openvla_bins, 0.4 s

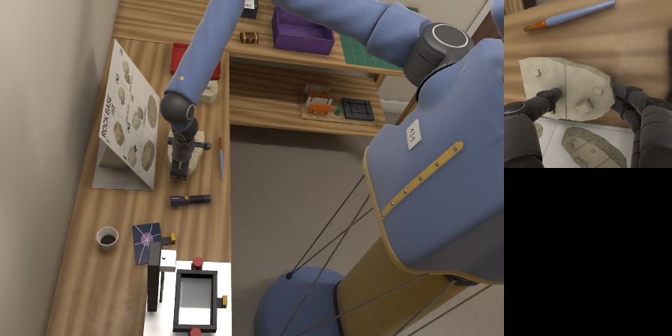R -235 -29 1538, -16 34 93, -14 92 -36, 86, tips 0 -57 176, 15 52 178, -15 51 178. Base. Camera 1290, 18 -58 -79

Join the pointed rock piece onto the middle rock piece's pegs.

128 128 128 128 128 128 123 128 105 133 128 147 131 128 146 130 128 128 128
